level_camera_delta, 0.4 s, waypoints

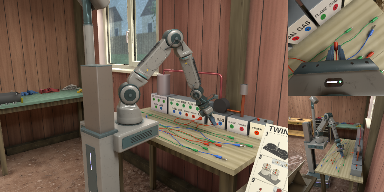R 424 438 1321, 50 87 5, 11 -1 -99, 12. Base. Camera 522, 0 19 98, 100 2 0

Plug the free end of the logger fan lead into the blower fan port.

R471523589501446501496 B500500500
